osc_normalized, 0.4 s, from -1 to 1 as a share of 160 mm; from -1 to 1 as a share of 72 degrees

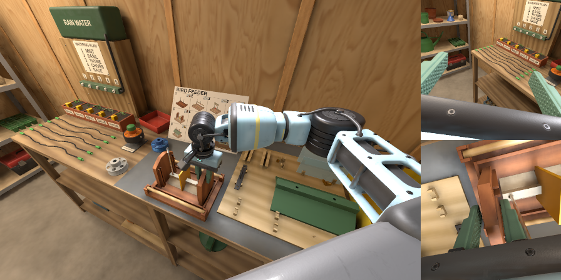R 458 -106 138, 0 1 -100, 65 76 0, 27. L 285 556 436, 98 19 -9, 17 -97 -16, 110. Base. Head -16 38. Camera 98 -24 592, 76 -22 -62, -28 -96 0

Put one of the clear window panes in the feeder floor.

[-0.004, -0.012, 0.137, 0.000, 0.000, 0.000, 0.52, 0.000, 0.000, 0.000, 0.000, 0.000, 0.000, -1.00, 0.000, 0.000, 0.000, 0.000, 0.000]
